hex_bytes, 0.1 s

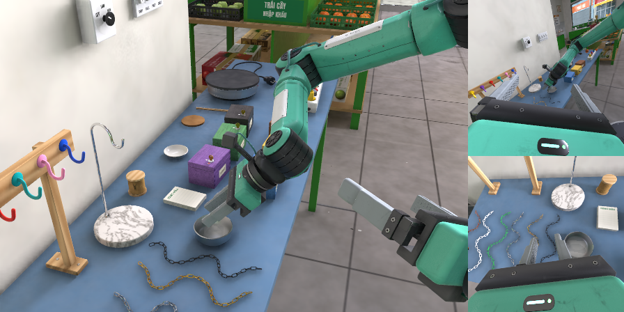R -46 548 691, -71 70 4, 5 -1 100, 36. L 171 282 378, -41 9 91, 84 42 34, 110. Camera 689, 0 51 86, 100 0 0

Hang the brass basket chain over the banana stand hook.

78677C8AD7BA7FE838AB87FE7FF7FA800800800000
